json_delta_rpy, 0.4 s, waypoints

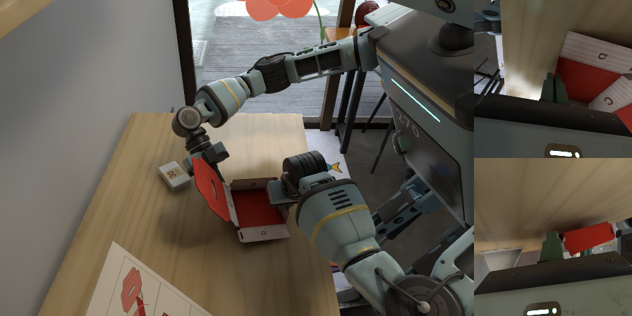R 565 -94 36, -33 69 -64, -90 -43 1, 0. L 423 -11 35, 1 -38 -93, 100 -2 2, 3. Base. Camera 650 540 703, -15 -74 -65, -98 20 -1

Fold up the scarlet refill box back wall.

{"right": {"position": {"x": -16.7, "y": 5.0, "z": -0.4}, "rotation": {"roll": -0.1, "pitch": 0.1, "yaw": 5.8}}, "left": {"position": {"x": -0.3, "y": -0.6, "z": -3.4}, "rotation": {"roll": 2.0, "pitch": 1.1, "yaw": -0.4}, "grip": 0.00}, "base": {"forward": 0.1, "left": -0.1, "turn_left": 0.0}}
